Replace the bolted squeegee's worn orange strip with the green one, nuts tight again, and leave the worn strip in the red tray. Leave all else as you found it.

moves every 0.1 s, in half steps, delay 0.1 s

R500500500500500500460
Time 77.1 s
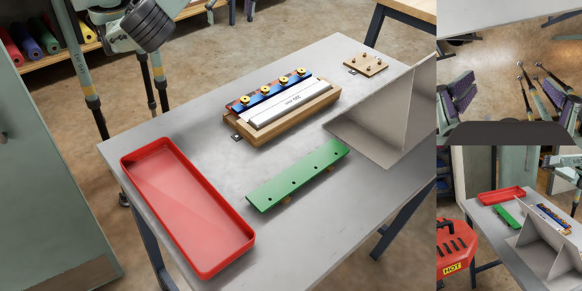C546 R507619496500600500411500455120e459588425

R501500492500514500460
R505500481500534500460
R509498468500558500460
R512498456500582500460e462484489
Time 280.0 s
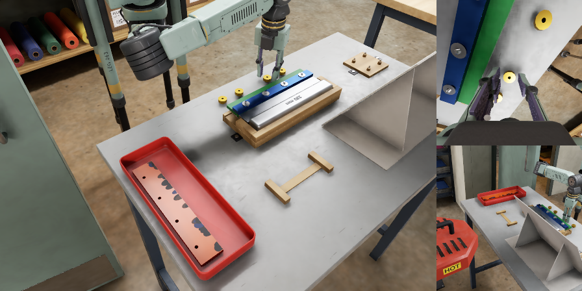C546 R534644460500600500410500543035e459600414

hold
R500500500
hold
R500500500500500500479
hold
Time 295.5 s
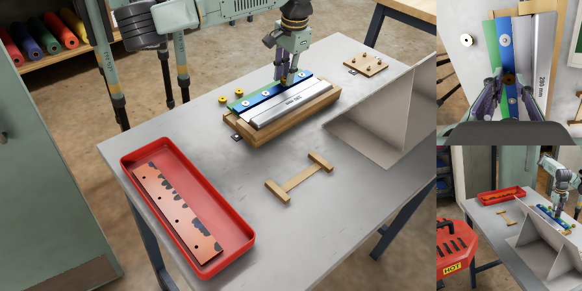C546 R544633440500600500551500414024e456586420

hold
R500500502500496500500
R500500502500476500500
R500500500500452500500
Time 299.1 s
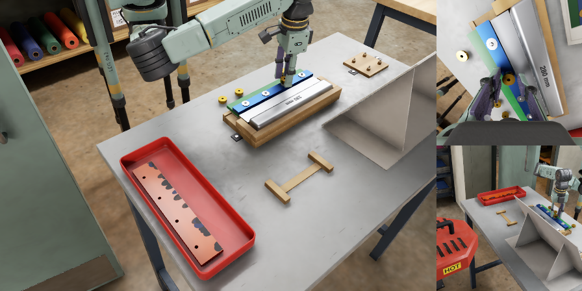C546 R544633440500600500519500402033e462600414

hold
hold
hold
hold
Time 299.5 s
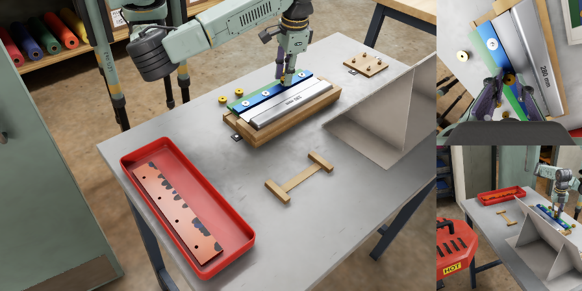C546 R544633440500600500520500402024e462600414

hold
hold
R500500498500504500500
R500500498500524500500
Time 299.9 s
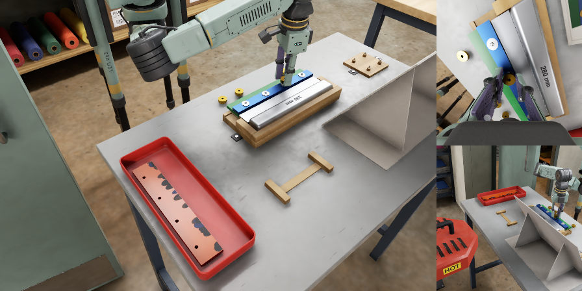C546 R544633440500600500519500402024e462600414

R500500498500550500500
R500500498500580500500
R500500500500604500500
R500500500500614500500
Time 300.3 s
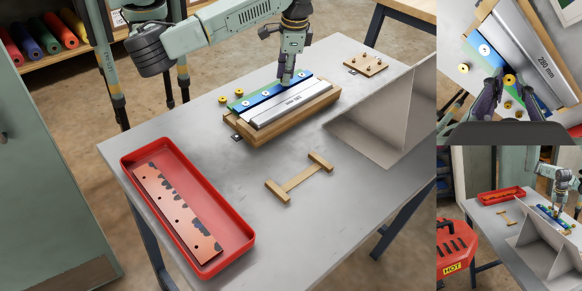C546 R544633440500600500483500401024e460597415

R500500500500616500500
R500500500500616500500e493480507
R500500500500616500500e500500500
R502500500500616500500e500498502
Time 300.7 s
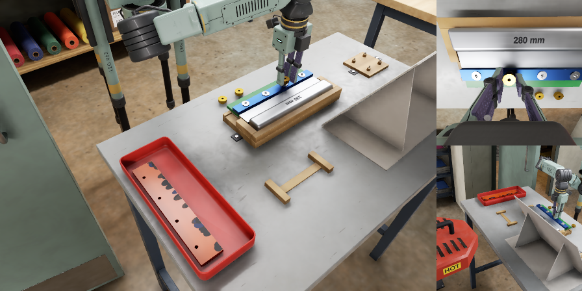C546 R544633440500600500414500450024e458591417

R502500500500618500500e500498502
R502500500500618500500e500494502
R502500500500616500500e502502498
R502500500500616500500e502500500
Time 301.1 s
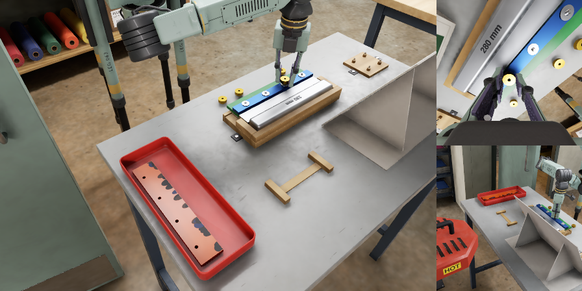C546 R543633440500600500406500535024e458590418

R504500499500616500500e502504500
R504500499500618500500e504504499
R504500499500618500500e502500500
R504500499500620498500e502504498
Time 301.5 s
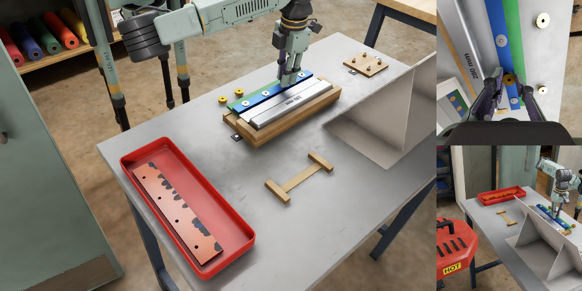C546 R543633440500600500466500594024e458591417

R504500497500620498500e498498500
R504500497500616498500e502498502
R504500497500618498500e498494502
R504500497500616500500e502502500
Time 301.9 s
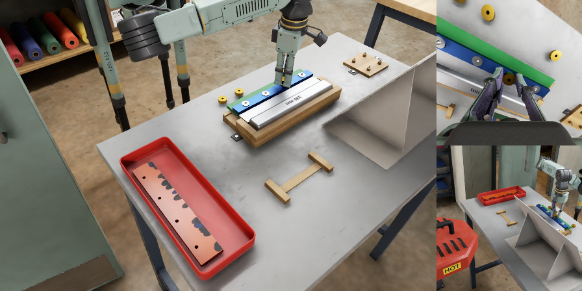C546 R543633440500600500552500585024e458591417

R504500497500618500500e502502500
R504500497498618500500e500502500
R502500498498618500500e502504498
R502500498498618500500e500498500
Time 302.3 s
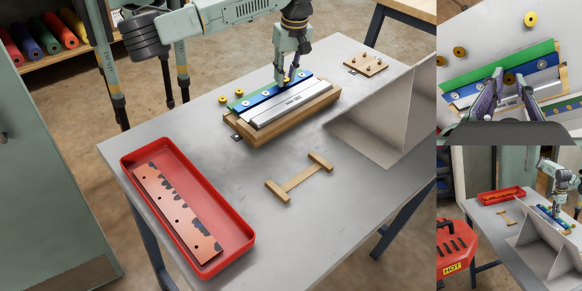C546 R544633440500600501599500515024e458591417

R502500498500616500500
R502500498500620500500e497488507
R502500498498608500500e499494504
R500500498500568500500
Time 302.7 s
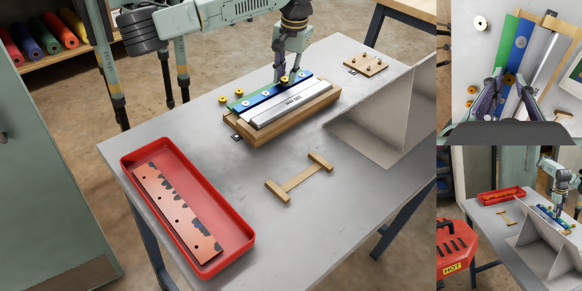C546 R544633440500600500574500432024e457589418

R500500498500524500500
hold
hold
R500500498500500500510
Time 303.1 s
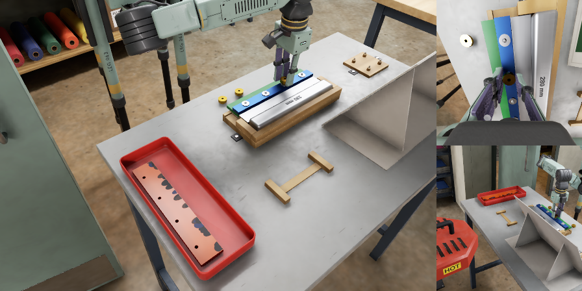C546 R544633440500600500550500413024e457588419

R500500498500500500509
hold
hold
R500500500500496500500
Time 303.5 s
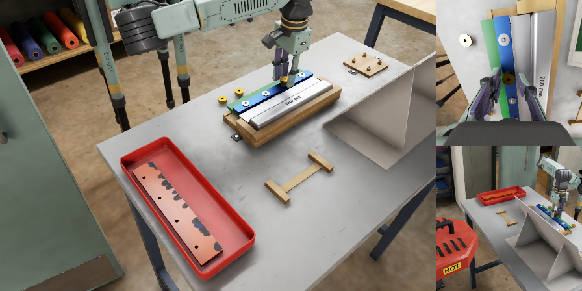C546 R544633440500600500550500413033e457588419

R500500500500476500500
R500500500500450500500
R500500502498420500500
R502500500498398500500
